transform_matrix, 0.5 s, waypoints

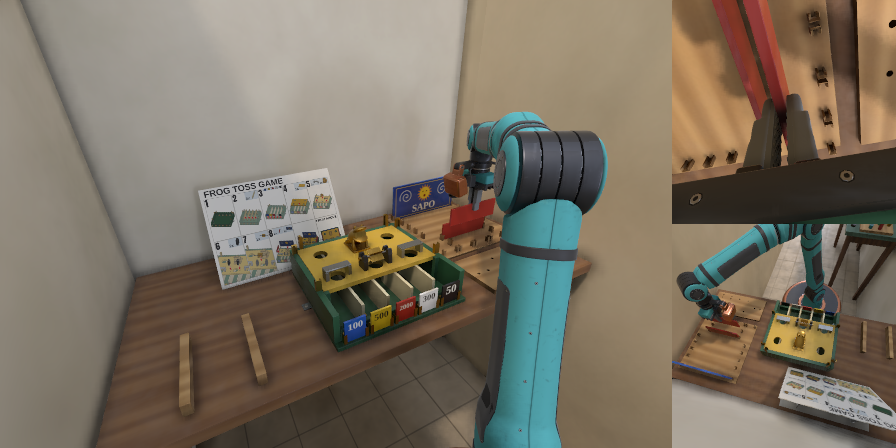R 613 -473 933, 0 0 -100, -100 2 0, 7. Base. Camera -72 333 1354, 83 -36 -43, -43 -90 -6
matrix: -0.021 -1.000 0.005 0.613 -1.000 0.021 0.001 -0.473 -0.001 -0.005 -1.000 0.933; gripper: 0.007
base: 0.000 0.000 0.000

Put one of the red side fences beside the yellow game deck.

matrix: -0.280 -0.960 0.002 0.610 -0.960 0.280 -0.001 -0.380 0.000 -0.003 -1.000 0.994; gripper: 0.000
